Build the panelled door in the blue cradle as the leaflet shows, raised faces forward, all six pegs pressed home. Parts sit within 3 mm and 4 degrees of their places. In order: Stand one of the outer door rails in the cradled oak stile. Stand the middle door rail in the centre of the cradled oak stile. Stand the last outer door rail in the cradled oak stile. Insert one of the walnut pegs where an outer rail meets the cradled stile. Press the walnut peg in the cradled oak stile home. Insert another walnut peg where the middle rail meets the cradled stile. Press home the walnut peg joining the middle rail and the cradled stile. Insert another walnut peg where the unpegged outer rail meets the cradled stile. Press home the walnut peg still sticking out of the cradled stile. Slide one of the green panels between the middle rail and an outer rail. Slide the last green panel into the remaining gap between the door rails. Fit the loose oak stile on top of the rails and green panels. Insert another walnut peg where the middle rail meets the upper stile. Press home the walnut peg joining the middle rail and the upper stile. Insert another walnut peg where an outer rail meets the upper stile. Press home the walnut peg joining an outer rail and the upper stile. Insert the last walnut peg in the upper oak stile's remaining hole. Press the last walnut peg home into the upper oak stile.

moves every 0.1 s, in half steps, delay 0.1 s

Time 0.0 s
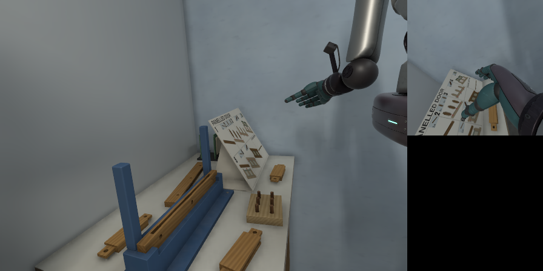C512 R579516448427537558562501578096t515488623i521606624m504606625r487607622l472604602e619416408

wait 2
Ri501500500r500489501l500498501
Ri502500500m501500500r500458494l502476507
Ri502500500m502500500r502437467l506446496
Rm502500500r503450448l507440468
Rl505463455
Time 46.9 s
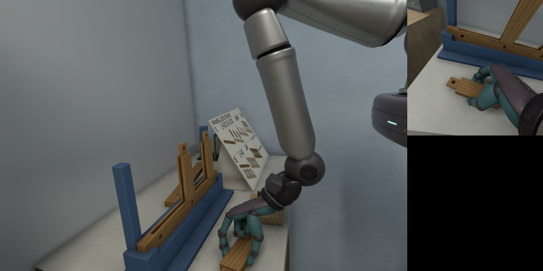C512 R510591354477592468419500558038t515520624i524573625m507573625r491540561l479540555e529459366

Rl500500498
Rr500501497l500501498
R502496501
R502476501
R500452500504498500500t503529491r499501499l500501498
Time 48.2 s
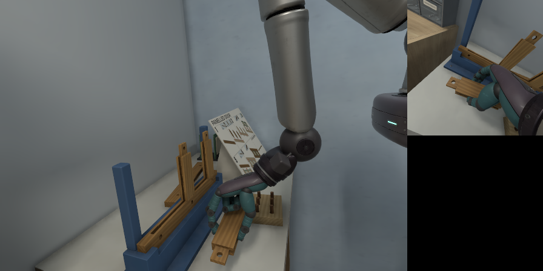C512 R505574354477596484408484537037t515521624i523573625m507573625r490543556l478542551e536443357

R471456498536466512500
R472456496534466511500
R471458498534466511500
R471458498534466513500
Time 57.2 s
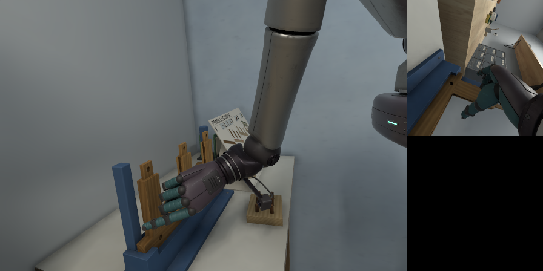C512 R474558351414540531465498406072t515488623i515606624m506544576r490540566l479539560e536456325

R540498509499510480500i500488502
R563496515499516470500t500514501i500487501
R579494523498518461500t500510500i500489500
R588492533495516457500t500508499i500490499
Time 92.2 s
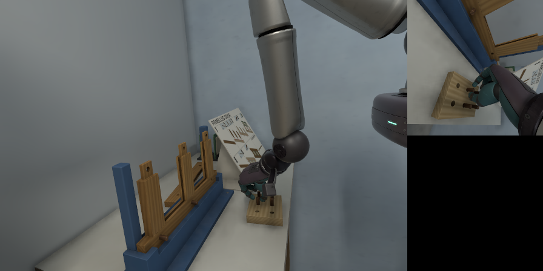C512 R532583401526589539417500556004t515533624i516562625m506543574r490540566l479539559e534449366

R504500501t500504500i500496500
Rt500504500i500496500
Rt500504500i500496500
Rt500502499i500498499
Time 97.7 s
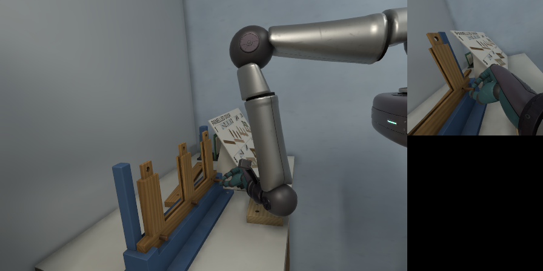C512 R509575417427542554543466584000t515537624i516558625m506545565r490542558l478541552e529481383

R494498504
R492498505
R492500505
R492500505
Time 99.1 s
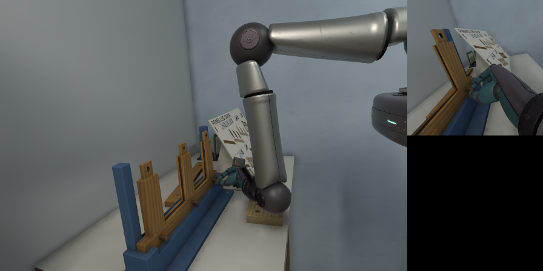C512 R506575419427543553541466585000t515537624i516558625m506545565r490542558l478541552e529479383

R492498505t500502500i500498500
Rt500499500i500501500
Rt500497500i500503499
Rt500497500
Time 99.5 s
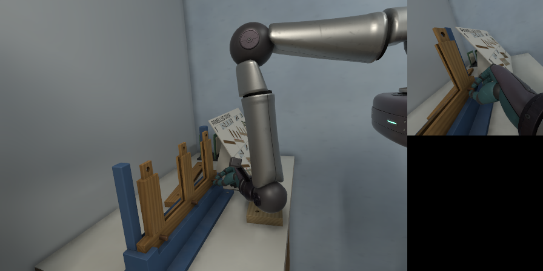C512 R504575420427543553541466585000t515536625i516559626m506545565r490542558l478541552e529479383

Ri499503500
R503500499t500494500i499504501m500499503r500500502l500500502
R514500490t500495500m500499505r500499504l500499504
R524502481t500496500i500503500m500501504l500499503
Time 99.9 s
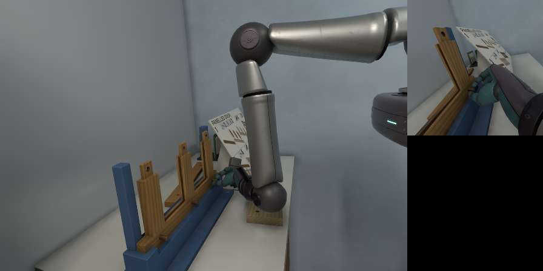C512 R504575420427543553541466585007t515531625i515563625m507544566r490541559l478541554e529479383

R524506471t500498500m500501504
R513508464m500500502r500500502l500500502
R500506472m500500502
R490504486m500500502r500500502
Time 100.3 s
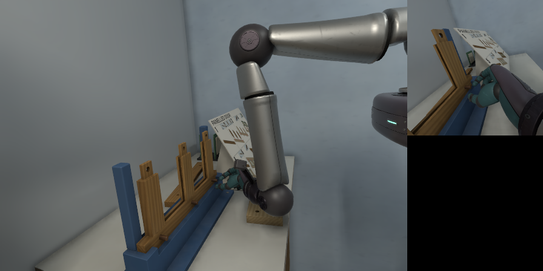C512 R507576415427543553541466585011t515529625i515565625m507544571r490541562l478540557e528481381

R484500503r500500502l501500502
R479498509r500500502
R475498514m500500501r500500502
R471498515l500499501
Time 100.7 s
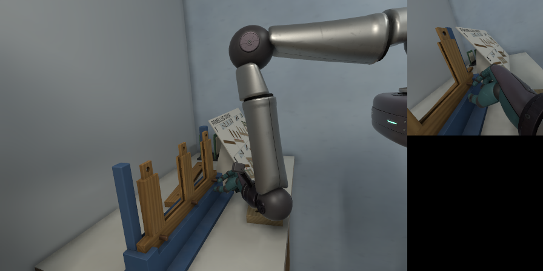C512 R505576414427543553541466584011t515528625i515565625m507544572r490541565l479540559e528481381

R472498513m500499501
R474500512
R487500506m499499501
R500500500i500502502l501500500
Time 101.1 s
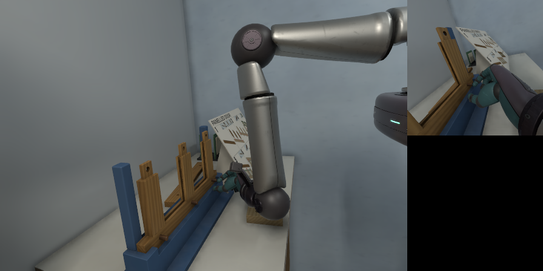C512 R504576415428544554543466584010t515528625i515564624m507544574r490541566l478539560e528481381

R513500494
R525500490i500503502
R524500492
R522498493i500500499
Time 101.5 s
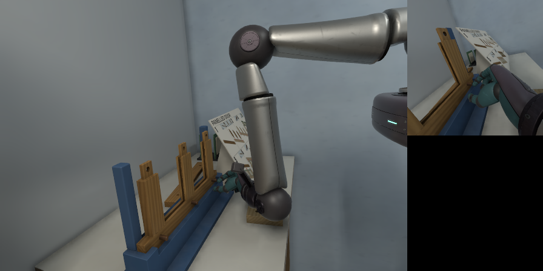C512 R505576414427543553542466584011t515528625i515566626m506543574r490541566l479539560e528481381

Ri500498499
hold
hold
hold
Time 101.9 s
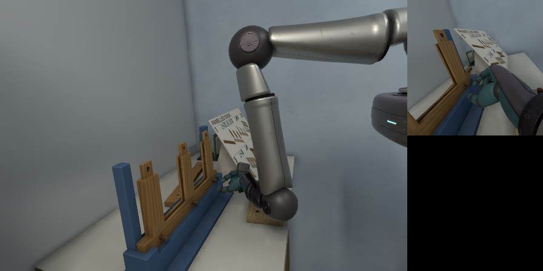C512 R507576413427543553541466585011t515528625i515565626m506543574r490541566l479539560e528481381

R512472502
R519442505
R522406510
R520384516
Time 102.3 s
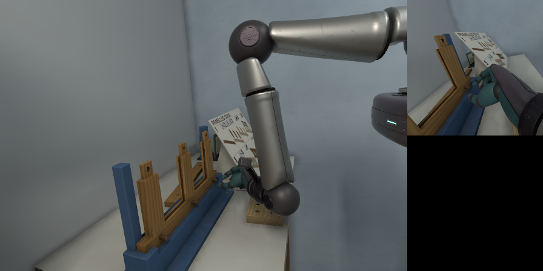C512 R509570414427543553541466585011t515528625i515565626m506543574r490541566l479539560e529475382

R516372521
R513366522
R512366524
R512366524
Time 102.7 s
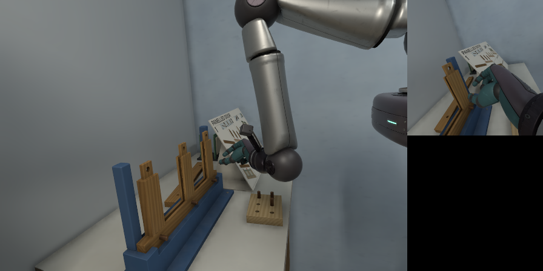C512 R511552416427544553541466585011t515528625i515565626m506543574r490541566l479539560e533459383

R512366524
R513366522
R513366522
R513366522
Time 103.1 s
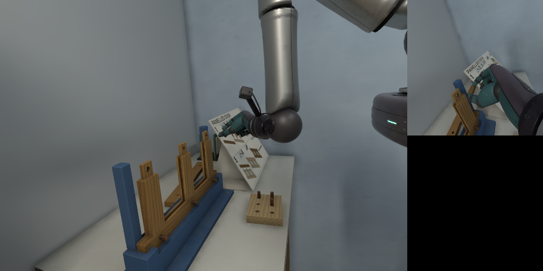C512 R513529420427543553541466585011t515528625i515565626m506543574r490541566l479539560e548432382

R513366522
R511372521
R510406514
R507446509
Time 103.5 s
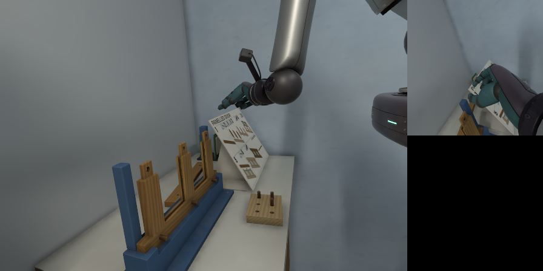C512 R514509423427543553541466585011t515528625i515565626m506543574r490541566l479539560e566415378

hold
hold
R502498501
hold
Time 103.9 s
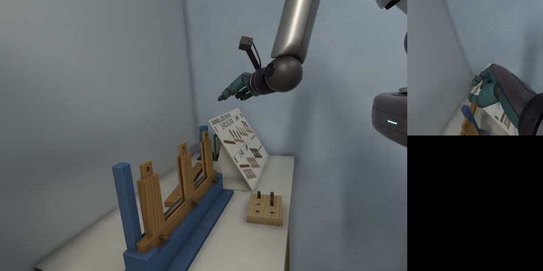C512 R514506424427543553541466585011t515528625i515565626m506543574r490541566l479539560e568413377

hold
Rt500496501i500506501m500500504
Rt500484502i501519502m499503520
Rt500470501i504530501m499524542
Rt500466498i504531498m500555544
Rt500475496i506521496m501553527
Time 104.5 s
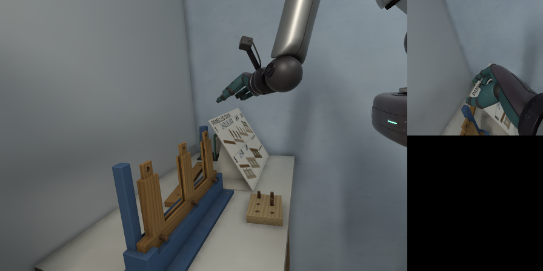C512 R514506424427543553541466585052t515506627i518591628m505555609r490541566l479539560e568413377

Ri505510497m501538507
Rm501516500
hold
hold
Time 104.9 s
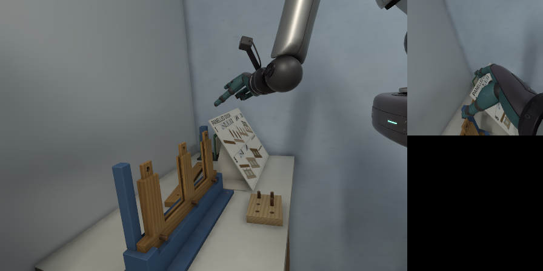C512 R514506424427543553541466585096t515488623i523602625m506605625r490541566l479539560e568413377

Rm500501500 B506498500
B517496500
B531492500
B544489500
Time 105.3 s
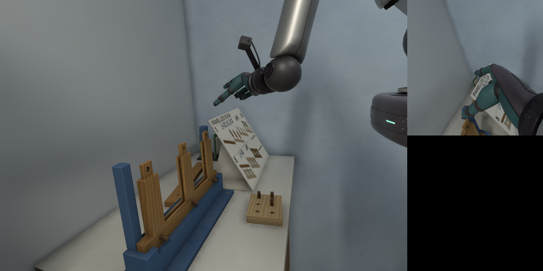C512 R513506425427543553541466584096t515487623i523602625m506606625r490541566l479539560e566413379

B553487500
B560486499
B563484499
B564484500
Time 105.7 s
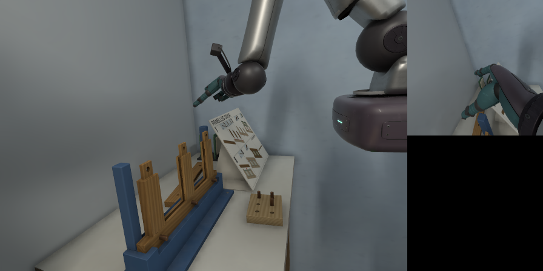C512 R496506438427543553541466585096t515487623i523602625m506606625r490541566l479539560e550413391

B562484500
B558486500
B551487500
B541490500
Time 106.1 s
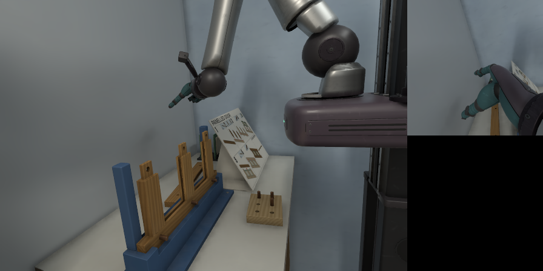C512 R472507456427543553541466585096t515487623i523602625m506606625r490541566l479539560e524413410

B530493500
B517496499
hold
hold
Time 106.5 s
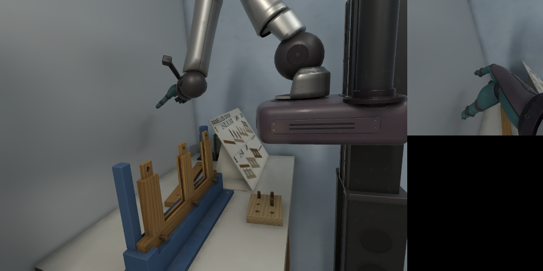C512 R463506463427543553541466584096t515487623i523602625m506606625r490541566l479539560e517413415

hold
hold
hold
hold
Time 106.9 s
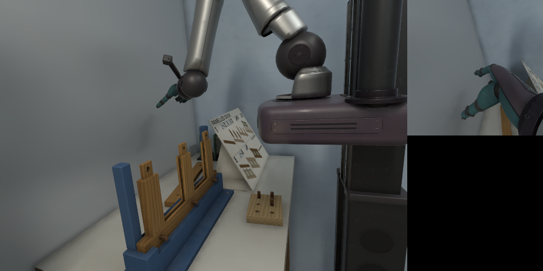C512 R464506462427543553541466584096t515487623i523602625m506606625r490541566l479539560e517413415

hold
hold
R507504526499494485500t500511502i500492500m500490500
R510512553498486471500t500512502i500490500m500488500
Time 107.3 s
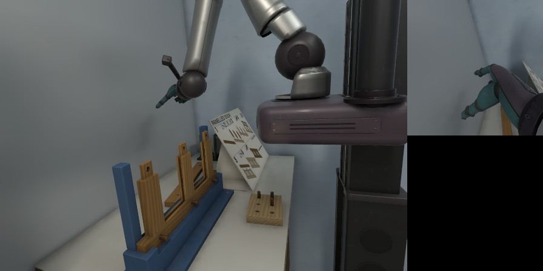C512 R464506462427543553541466584096t515488623i523602626m506606625r490541566l479539560e518413416

R513516578499480459500t500514501i500491500m500488500
R517520586500476455500t500510500i500491499m500488500
R518520588501476453500t500509500i500490500m500488500
R518520588501476453500t500510500i500490500m500488500
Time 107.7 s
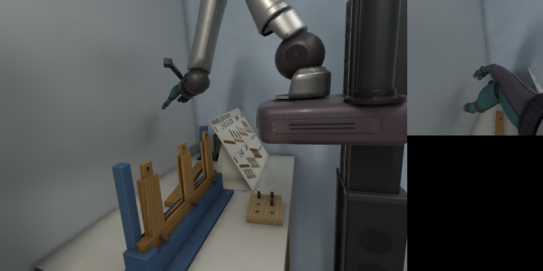C512 R465510473433558546525460588069t515504625i523588626m506589625r490541566l479539560e524411419

R518520588499476452500t500510500i500489500m500488500
R520522589499474452500t500509500i500489500m500488500
R522524588501474453500t500509500i500488500m500488500
R524524588500472455500t500509500i500494500m500495500
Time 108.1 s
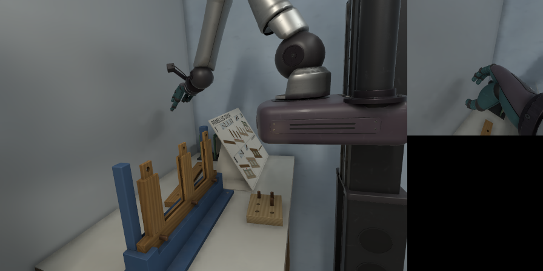C512 R468514487444574537502457590042t515516625i523574626m506573626r490541566l479539560e528410422

R524526588502472456500t500503500i500498500
R525526591502472456500t501512497i500492498m500492498r500500499l500500499
R528528590502472456500t500505500i500498500m500498500r500499500l500501500
R530528590502470456500t501515496i499492498m500493497r500500499l500500499
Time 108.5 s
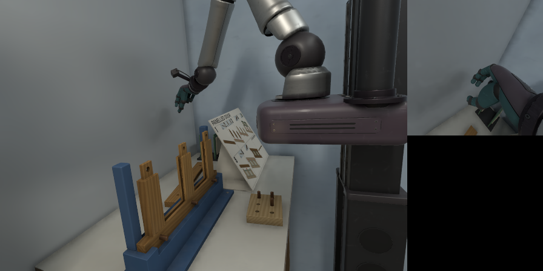C512 R472519500459586530477459588024t515527624i523566625m506565625r490541565l479539559e530411428

R532530589504470456500t500498501i500502501m500503501r500500501l500500501
R534532590503468458500
R534534590505468459500i501504501
R537536589505468459500m500501500
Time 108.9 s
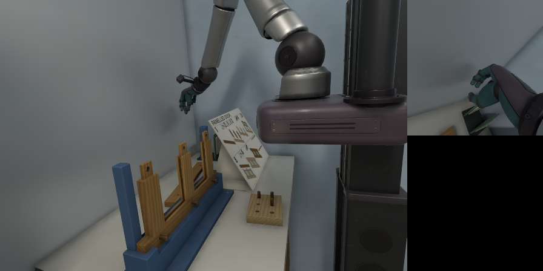C512 R476524513474593526457465583022t515529624i523566625m506566625r490540566l478539560e532414435

R539538588507466460500l501500499
R542540587506466462500
R545542585508464462500
R547542584509464465500
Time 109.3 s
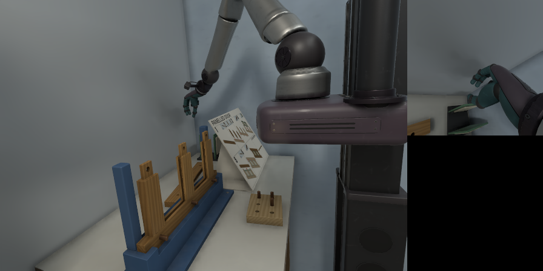C512 R483531528492597525433476571026t515526625i524567626m506567625r490540566l479539560e541422451

R546544582509462465500
R547546578511462466500
R546548575511462466500
R545552568511462470500
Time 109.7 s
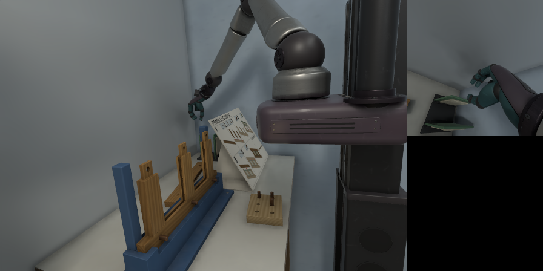C512 R490537540504596528419487557026t515526625i524567626m506567625r490540566l479539559e553430462

R536564557509470478500
R527572540506480485500
R515558523
hold
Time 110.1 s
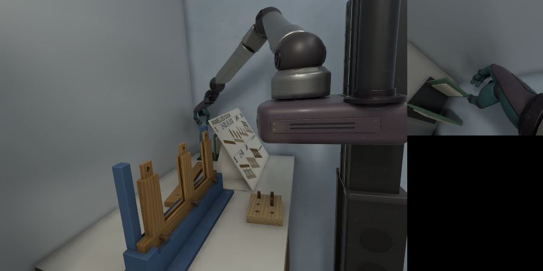C512 R497548551513593534409498540026t515526625i524567626m506567625r490540566l479539559e567449474

R502512501
hold
R501500496
hold
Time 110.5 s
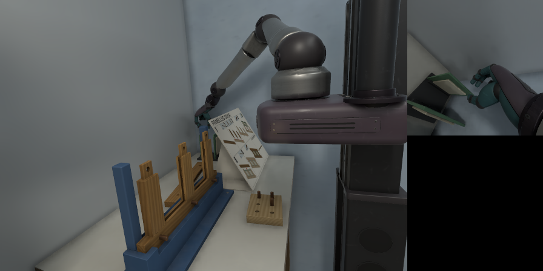C512 R497551552513593535408498539026t515526625i524567626m506567625r490540566l479539559e566450475

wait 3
R500498494
hold
hold
R500496496
